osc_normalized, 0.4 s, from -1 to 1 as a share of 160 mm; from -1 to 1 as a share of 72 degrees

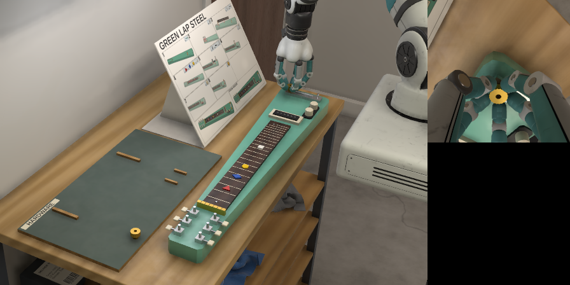R 473 -436 70, 0 0 -100, -96 29 0, 20, tips 0 -18 147, 17 -5 146, 10 15 147, -10 15 147, -17 -5 147. Base. Camera -56 1243 976, 35 -77 -54, -90 -44 4

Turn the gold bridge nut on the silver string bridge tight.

[0.000, 0.001, 0.005, 0.001, 0.002, 0.624, 0.66, 0.000, -0.027, 0.002, 0.022, -0.009, 0.002, 0.014, 0.030, 0.004, -0.010, 0.011, 0.000, -0.032, -0.012, 0.003, 0.000, 0.000, 0.000]
